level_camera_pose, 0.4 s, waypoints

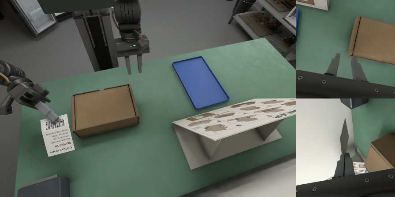R -267 460 187, 77 23 -59, -8 96 26, 0. L -31 470 391, 8 95 -30, -97 0 -25, 30. Base. Camera 629, 4 87 49, 100 -4 0
R433615297577523441492596526000 L492618348508595470403500475030 B500500500

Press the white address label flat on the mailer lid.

R454617325576523439493596527000 L491620323508595471403500474030
